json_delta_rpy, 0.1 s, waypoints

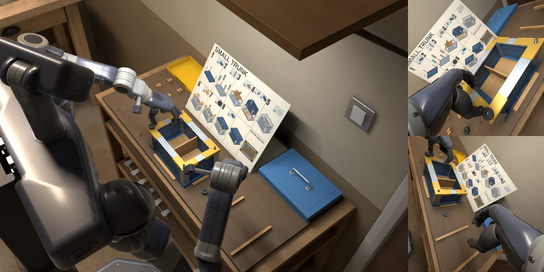R 413 -147 218, 0 0 -100, 77 63 0, 34, tips 15 22 124, 23 71 126, 7 72 125, -10 40 66, -21 39 59. L 436 244 139, 0 1 -100, -90 43 0, 52, tips 9 -14 124, 24 -80 125, 6 -80 125, -10 -40 66, -22 -39 60. Base. Camera -33 -647 1222, 38 53 -76, 81 -59 0

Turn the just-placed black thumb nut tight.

{"right": {"position": {"x": -0.9, "y": -0.4, "z": -0.2}, "rotation": {"roll": -0.1, "pitch": 0.1, "yaw": 0.5}, "thumb": {"thumb_x": 0.1, "thumb_y": -0.4, "thumb_z": 0.8}, "ring": {"ring_x": -0.1, "ring_y": 0.0, "ring_z": -0.6}, "little": {"little_x": -0.6, "little_y": 0.1, "little_z": -0.7}}, "left": {"position": {"x": -8.2, "y": -12.3, "z": 0.2}, "rotation": {"roll": -0.1, "pitch": 0.0, "yaw": -0.6}, "grip": 0.52, "thumb": {"thumb_x": 6.6, "thumb_y": -3.0, "thumb_z": 0.2}, "index": {"index_x": 0.0, "index_y": -0.1, "index_z": 0.0}, "ring": {"ring_x": -0.1, "ring_y": 0.0, "ring_z": -0.3}, "little": {"little_x": 0.6, "little_y": 0.0, "little_z": -0.6}}, "base": {"forward": 0.5, "left": -0.4, "turn_left": 0.0}}
